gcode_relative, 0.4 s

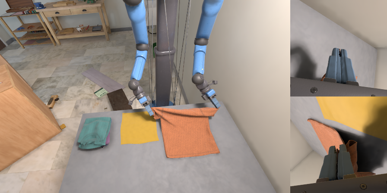R 389 -168 899, 63 44 -65, -72 1 -69, 7. L 380 279 906, 59 54 -61, 72 0 69, 3. Base. Camera 917 -198 1643, -68 0 -73, 7 100 -6

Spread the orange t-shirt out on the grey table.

T1 G91 G1 X0.0 Y0.0 Z0.0 A0.0 B0.0 C0.0 S5.8
T2 G91 G1 X0.0 Y0.0 Z0.0 A0.0 B0.0 C0.0 S4.6
M100 (base) -42.2 24.7 0.0
